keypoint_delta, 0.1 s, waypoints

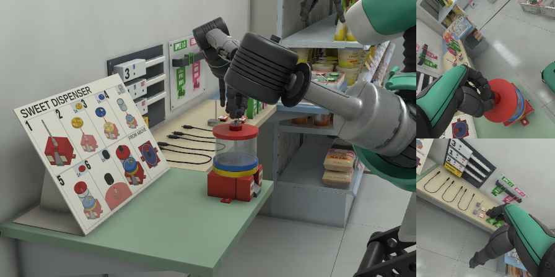R 341 145 1631, 0 100 0, -89 0 45, 96, tips 15 -12 123, 21 106 124, 4 106 125, -13 107 122, -28 104 102. L 65 329 1246, 0 100 -1, -45 0 -89, 22, tips 16 -28 124, 22 -65 125, 4 -66 125, -12 -59 122, -28 -61 109. Base. Camera 539, 0 30 95, 100 1 0

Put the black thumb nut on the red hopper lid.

R500500500 L502509498504501516491500490t502480494i499514496m500507498r500499500l500500500 B500500500
